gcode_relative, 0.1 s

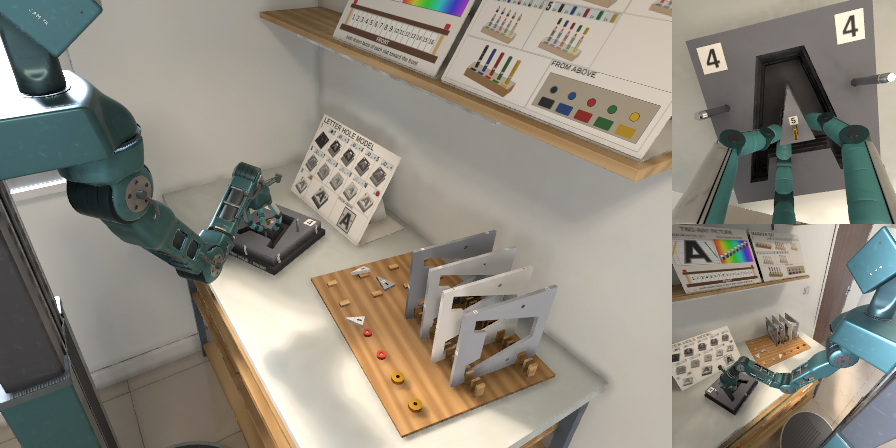R 471 369 911, 20 8 -98, -26 -96 -13, 25, tips 0 -11 151, 32 19 155, -13 7 155. Base. Camera 55 -792 1713, 42 72 -55, 87 -50 1

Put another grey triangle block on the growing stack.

G91 G1 X0.0 Y0.0 Z0.0 A0.0 B0.0 C0.0 S10.5
M100 (thumb) 0.0 -14.8 7.4
